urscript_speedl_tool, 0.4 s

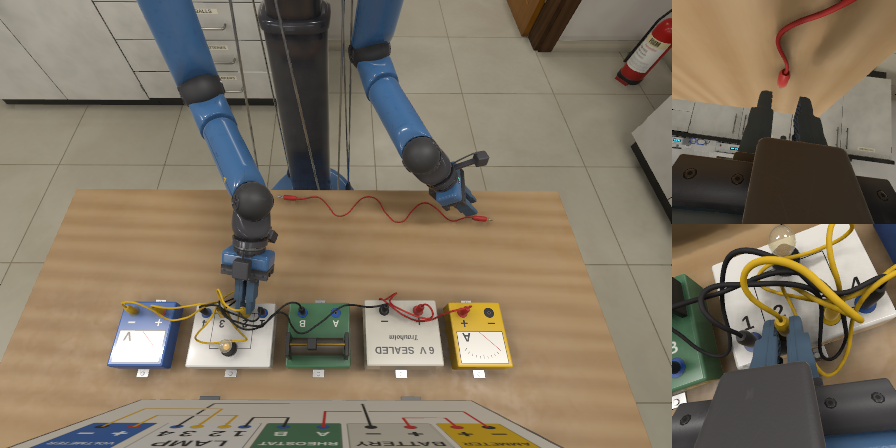R -187 720 203, -13 69 -71, -98 0 18, 11. L 327 719 449, 68 73 -8, 12 0 99, 23. Base. Camera 1577, 0 88 48, 100 0 0

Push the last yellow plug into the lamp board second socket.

speedl(in_tool([-0.009, 0.000, -0.013, -0.01, 0.00, -0.01]), a=5) # right
rq_move(192) # right
speedl(in_tool([-0.008, 0.002, 0.111, 0.00, 0.00, 0.00]), a=5) # left
rq_move(192) # left
set_base([0.000, 0.000, 0.000])
